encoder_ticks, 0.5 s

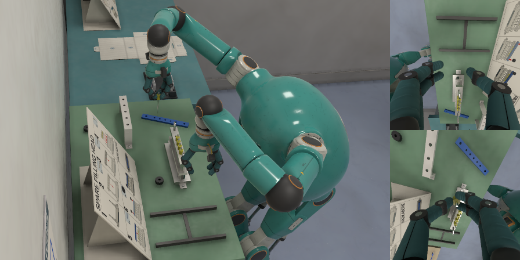R joints 139 75 -76 106 -59 105 54, 434 -188 222, -3 -2 -100, -98 -20 3, 3, tips 0 -11 144, 12 8 146, -12 9 146. L joints 132 74 -68 115 -60 102 65, 407 164 194, 0 0 -100, 98 -17 0, 42, tips 0 30 146, 12 -29 147, -12 -29 147. Torso joints 371. Base. Camera 856 1053 1202, -32 -69 -65, -93 35 8
3631,2903,1188,3253,1378,3248,2666,3,0,-11,144,12,8,146,-12,9,146,3556,2895,1273,3361,1361,3210,2791,42,0,30,146,12,-29,147,-12,-29,147,371,0,0,2048

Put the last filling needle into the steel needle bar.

3654,2773,1202,3294,1420,3191,2836,0,0,-5,142,12,3,144,-12,5,144,3555,2895,1272,3361,1360,3209,2791,42,0,30,146,12,-29,147,-12,-29,147,371,0,0,2048
